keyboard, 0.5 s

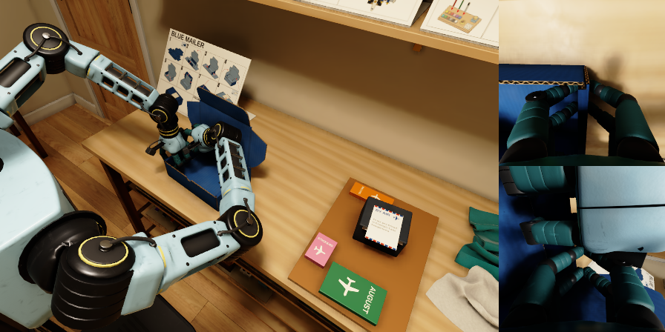R -186 656 752, -59 57 57, -42 -82 39, 0, tips 18 -3 131, 19 9 132, -19 8 131, -19 -4 130. L -234 714 695, 0 100 0, -78 0 63, 7, tips 19 12 130, 19 -11 129, -19 -11 129, -19 12 129. Base. Camera 743, 1 72 69, 100 -2 0

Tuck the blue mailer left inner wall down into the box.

R> f15 thumb 0 22 -16 index 0 -33 -27 middle 0 -32 -27 ring 0 32 -26 L> f4 x2
